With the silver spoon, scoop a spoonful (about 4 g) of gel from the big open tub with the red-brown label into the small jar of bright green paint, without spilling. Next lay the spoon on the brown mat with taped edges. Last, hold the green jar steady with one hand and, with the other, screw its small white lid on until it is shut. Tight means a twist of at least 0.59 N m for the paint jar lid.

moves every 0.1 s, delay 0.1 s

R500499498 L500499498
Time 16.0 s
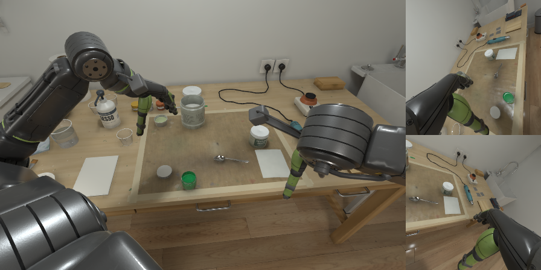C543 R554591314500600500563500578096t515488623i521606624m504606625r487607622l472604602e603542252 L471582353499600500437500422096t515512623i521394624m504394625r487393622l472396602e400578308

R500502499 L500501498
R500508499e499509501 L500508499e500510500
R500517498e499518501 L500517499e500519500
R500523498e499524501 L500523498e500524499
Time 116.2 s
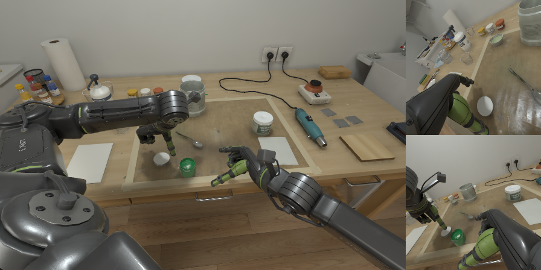C542 R511610338419555521524497597072t515488623i515605624m506543574r490540566l479539560e596587248 L463614364500600500580500440096t515512623i524395625m506394625r490460566l479461559e411567327

hold
hold
hold
hold
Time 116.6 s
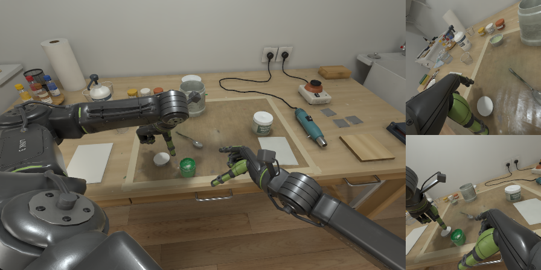C542 R511610338419555521524497597072t515488623i515605624m506543574r490540566l479539560e596587248 L463614364500600500580500440096t515512623i524395625m506394625r490460566l479461559e411567327

hold
hold
hold
hold
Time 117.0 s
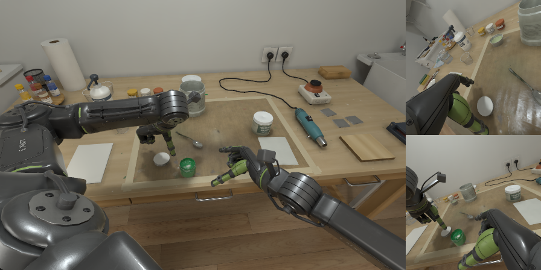C542 R511610338419555521524497597072t515488623i515605624m506543574r490540566l479539560e596587248 L463614364500600500580500440096t515512623i524395625m506394625r490460566l479461559e411567327

hold
hold
hold
hold
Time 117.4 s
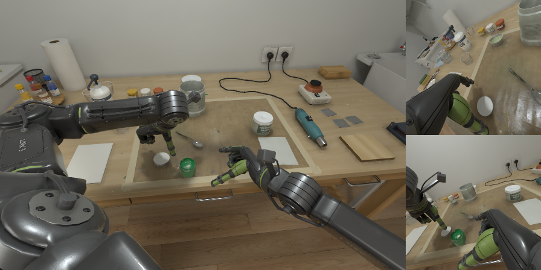C542 R511610338419555521524497597072t515488623i515605624m506543574r490540566l479539560e596587248 L463614364500600500580500440096t515512623i524395625m506394625r490460566l479461559e411567327

hold
hold
hold
L500502498t500490501i500511500m500511500
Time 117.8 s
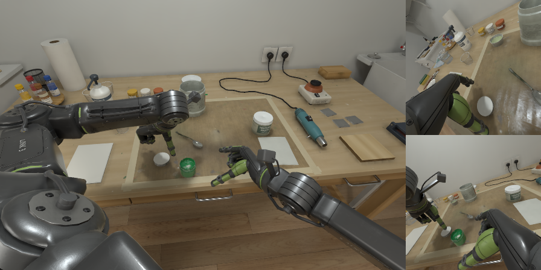C542 R511610338419555521524497597072t515488623i515605624m506543574r490540566l479539560e596587248 L463614364500600500580500440096t515512623i524395625m506394625r490460566l479461559e411567327

L500507498i500512500m500513500
L499513497t500492501i500510500m500512500e499499499
L499517497t500494500e499500499
L499518497t500491501i500504501m500503500e500503499
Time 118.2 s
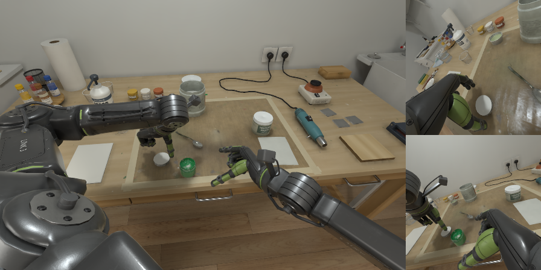C542 R511610338419555521524497597072t515488623i515605624m506543574r490540566l479539560e596587248 L463618364500600500580500440080t515502624i524408625m506407625r490460566l479461559e411567327

L500519497t500497500i500501500m500501500e502505500
L500516498i500499500
L500513498
L500509498
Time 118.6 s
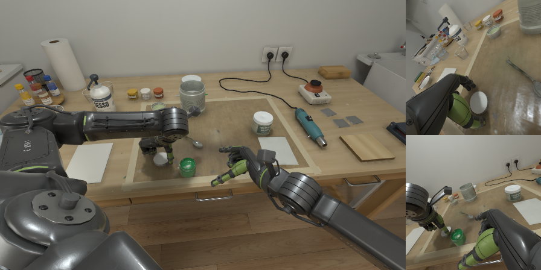C542 R511610338419555521524497597072t515488623i515605624m506543574r490540566l479539560e596587248 L463626363500600500580500440074t515498624i524409626m506409625r490460566l479461559e411569326

L500505499
hold
hold
Lm501499501
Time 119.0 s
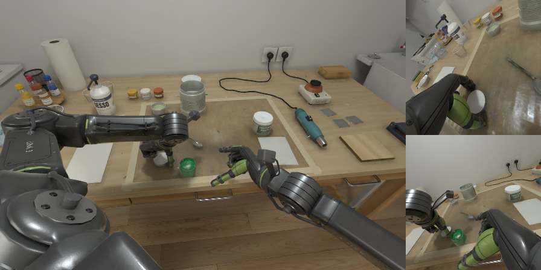C542 R511610338419555521524497597072t515488623i515605624m506543574r490540566l479539560e596587248 L463629363500600500580500440074t515498624i524408626m506409625r490460566l479461559e411570327

Lt500495500i500504500m500505501
L501499499
L501498499t500495500i500504500m500505500
Lt500495500i500504500m500505500
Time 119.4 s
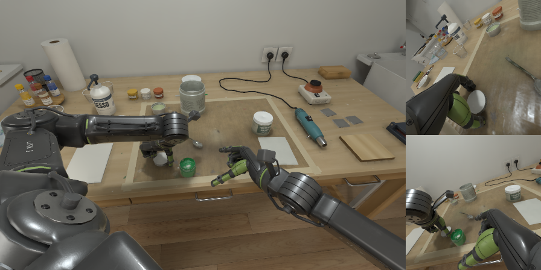C542 R511610338419555521524497597072t515488623i515605624m506543574r490540566l479539560e596587248 L463628364500600500580500440067t515494624i524412626m506413625r490460566l479461559e412570327

Lt500495500i500504500m500505500
Lt500496500i500504500m500505500
Lt500496500i500504500m500505500
Lt500496500i500504500m500505500
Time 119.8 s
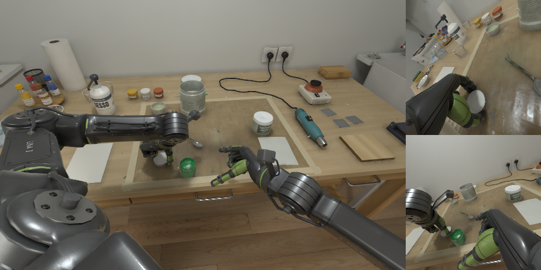C542 R511610338419555521524497597072t515488623i515605624m506543574r490540566l479539560e596587248 L463628363500600500580500440056t515489624i524417626m506419625r490460566l479461559e411570326

Lt500496500i500505500m500505500
Lt500501500i500505500m501500500
Li500505500m500499500
Lt500498500i500501500m500502500
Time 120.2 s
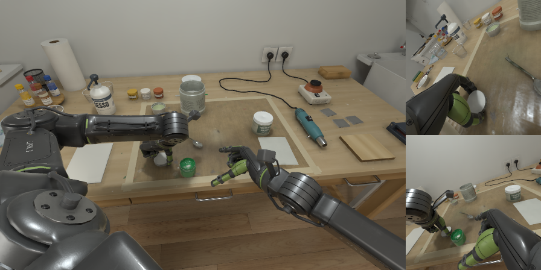C542 R511610338419555521524497597072t515488623i515605624m506543574r490540566l479539560e596587248 L463628363500600500580500440052t515489624i524422626m506421626r490460566l479461559e411570327

Lt500488499i499503499m500506499r500500499l500499499
Lt501480498i499507499m500509498r500500497l501500497
Lt501478496i499509498m500510497l501500497
Lt501480497r500500497l501499497
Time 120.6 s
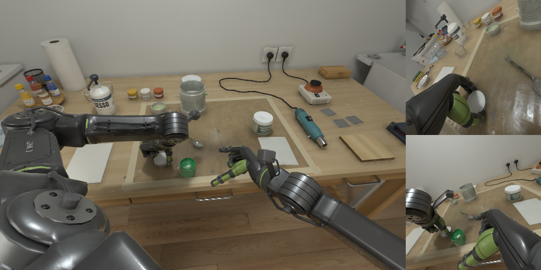C542 R511610338419555521524497597072t515488623i515605624m506543574r490540566l479539560e596587248 L463628363500600500580500440049t515486624i524422625m506422625r490460564l479461557e411570326

Lt501479496i499511498m500512497r500500497l501499497
Li499511499r500500497
Lr500500497l500500498
hold
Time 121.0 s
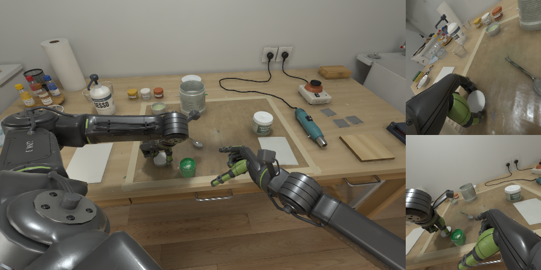C542 R511610338419555521524497597072t515488623i515605624m506543574r490540566l479539560e596587248 L463628363500600500580500440048t515486624i524423625m507423625r490460560l479460554e411570326

Rt500502500i500496501 Lr500499497l500500498
R498501501t500507502i500492502 L500497498
R495503505500499500500t500516504i500480503m500500499r500501499l500501499 L500494498
R492506508t500507501i500495501m500501500r500501500l500501500 L502489498500499500500r499499499l500499499
